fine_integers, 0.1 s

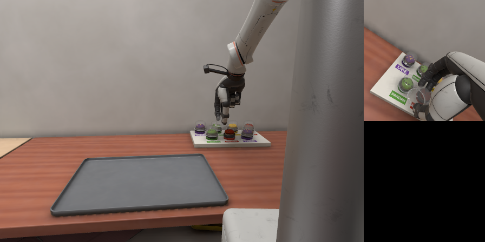R 797 104 926, 2 0 -100, 100 7 2, 40, tips 22 35 176, 34 97 177, 8 97 178, -14 60 82, -31 58 74. Base. Camera -215 249 1143, 97 2 -22, 3 -100 0
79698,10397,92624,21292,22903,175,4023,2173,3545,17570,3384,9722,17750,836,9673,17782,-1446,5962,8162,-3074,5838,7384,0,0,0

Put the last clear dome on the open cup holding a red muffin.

83431,7396,92004,21242,22800,258,2523,2152,3900,17550,3280,9569,17713,830,9519,17743,-1468,6001,8142,-3021,5833,7373,-3,8,1
